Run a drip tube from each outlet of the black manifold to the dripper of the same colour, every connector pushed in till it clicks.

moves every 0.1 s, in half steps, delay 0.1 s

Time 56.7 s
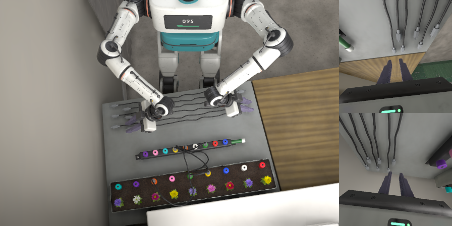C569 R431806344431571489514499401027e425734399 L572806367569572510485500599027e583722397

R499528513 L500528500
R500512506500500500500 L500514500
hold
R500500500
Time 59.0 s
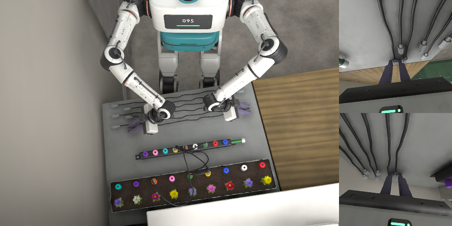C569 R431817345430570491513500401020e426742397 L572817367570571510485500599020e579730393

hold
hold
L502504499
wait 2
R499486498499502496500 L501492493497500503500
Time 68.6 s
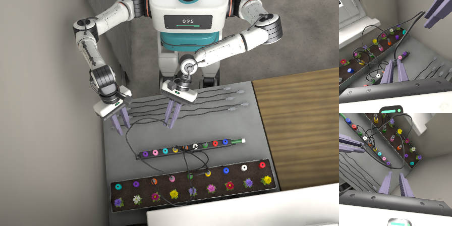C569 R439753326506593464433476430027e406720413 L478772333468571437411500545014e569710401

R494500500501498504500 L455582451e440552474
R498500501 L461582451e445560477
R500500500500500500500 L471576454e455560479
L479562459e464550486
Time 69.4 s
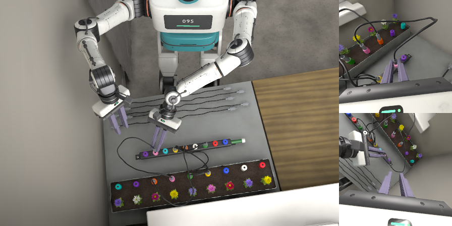C569 R438753327503594466436475428027e407719413 L464800317468571437411500546014e550731393

L500500500
hold
hold
L499504498
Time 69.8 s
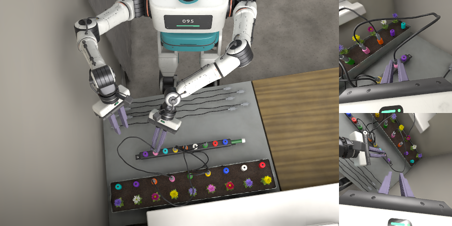C569 R438753327503594466436475428027e407719413 L464800316468571437411500545014e549731393

L499508496
L499510498
L500510500
L501512502
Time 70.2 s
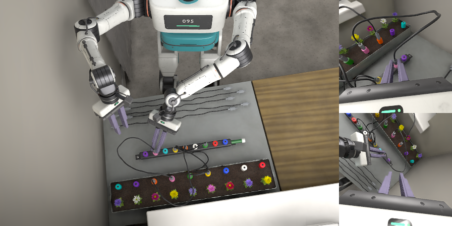C569 R438753327503594466436475428027e407719413 L464801316468571437411500545014e549732392

L501514502502500499500
L501520504504500499500
L501526504506500498500
L502532506
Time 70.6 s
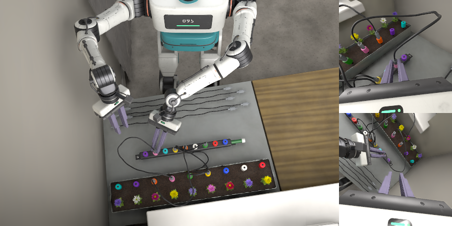C569 R438752327503594465436475428027e407719413 L464802316468570437411500545014e549733392

L503540507507500495500
L506546509509500494500
L506554510510500494500
L506558510513500495500
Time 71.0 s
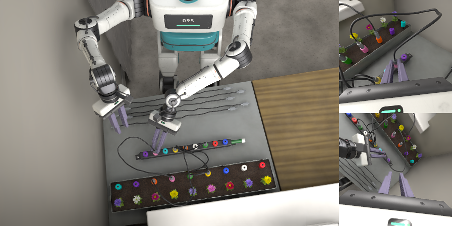C569 R438752327503594465436475428027e407719413 L464803316467570436411500546014e549734392

L507564512
L507564512514498492500
L504554511
L503542507510500494500
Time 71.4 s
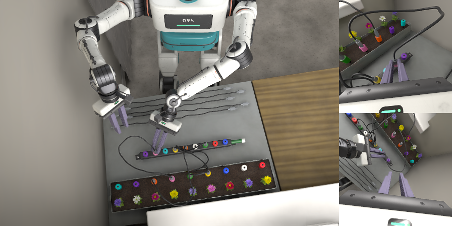C569 R438752327503594465436475428027e407719413 L464805316467570436411499546014e549735392

L502528506507500495500
L501516502505500496500e494500502
L500504500504500499500e494494502
L499500498502500499500
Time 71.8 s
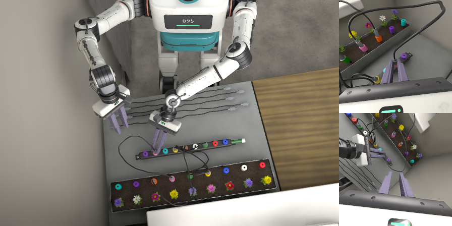C569 R438753327503594466436475428027e407719413 L464805316468570437411500545014e549734392

L499496498500500500500
hold
hold
R496500501501498502500 L499498498498500501513
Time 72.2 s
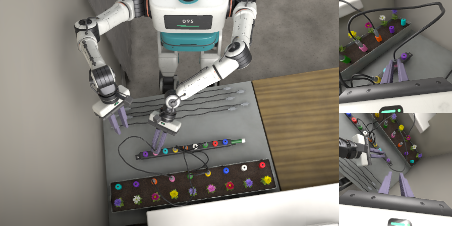C569 R438753327503594466436475428027e407719413 L464805316468571437411500545014e548734392

R491500504502496506500 L499500498500500500500
R486502508506494510500
R482502509508492514500
R480502510508490514500
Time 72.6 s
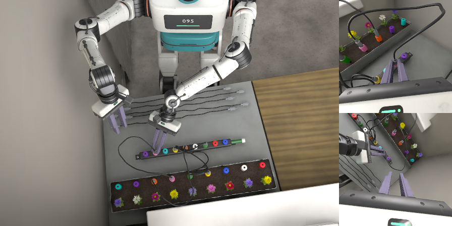C569 R436753328500595468439474425027e408719412 L464805316468571438411500545020e548734392

R480504510508490514500 L501498502
R480506508509490516500 L502484506
R481506507509490516500 L505464507
R484508509508490514500 L510436513
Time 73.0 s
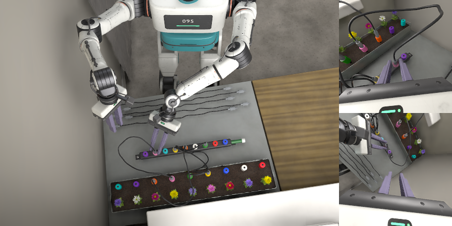C569 R432754330492596473448473419027e410718412 L464803316468571437411500545027e549733392

R484510509508490514500 L514414520501502497500e527448513
R483512507509490516500 L520406524504504494500e526442517
R483512507509490516500 L526406526507504491500
R486514508510490513500 L531410529510506487500
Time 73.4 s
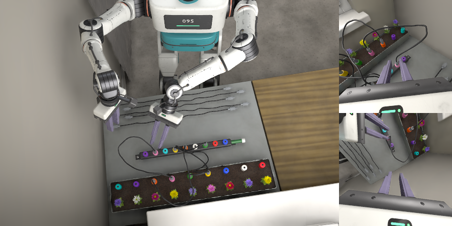C569 R428755331483596478457473414027e412718411 L467786320469572438412501547027e554723395

R486516508510490513500 L539414532511508485500
R485518506509490516500 L546422533514510481500
R487520505509490516500 L553428537515512479500
R488520507508490514500 L559442539516514476500e512468519
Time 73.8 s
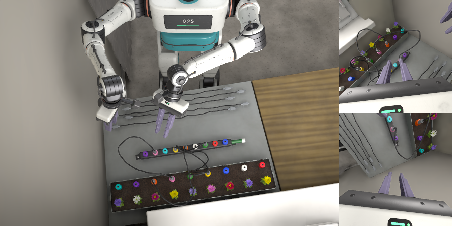C569 R425759333474595483467474409027e413718410 L475767327474580446415507552027e559715398

R488520507508490514500 L563454539518514476500
R486522508508490514500 L565468539519514473500
R490526506508490514500 L567482538519514473500
R488526507508490514500e500502496 L569494537521514472500
